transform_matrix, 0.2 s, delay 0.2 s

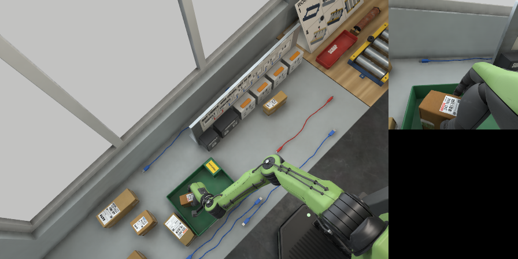R 350 -625 96, 41 -21 -89, -45 -89 0, 28, tips 14 14 124, 14 69 125, 6 45 63, -10 43 55. Base. Camera 324 -289 1621, -12 -34 -93, -72 68 -15
matrix: 0.793 -0.454 0.407 0.350 -0.403 -0.891 -0.210 -0.625 0.458 0.003 -0.889 0.096; gripper: 0.028; thumb: 0.014 0.014 0.124; index: 0.014 0.069 0.125; middle: 0.006 0.045 0.063; ring: -0.010 0.043 0.055
base: 0.000 0.000 0.000

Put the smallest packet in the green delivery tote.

matrix: 0.791 -0.455 0.408 0.350 -0.403 -0.891 -0.211 -0.625 0.459 0.002 -0.888 0.095; gripper: 0.032; thumb: 0.014 0.011 0.125; index: 0.014 0.072 0.125; ring: -0.010 0.043 0.056
base: 0.000 0.000 -0.001
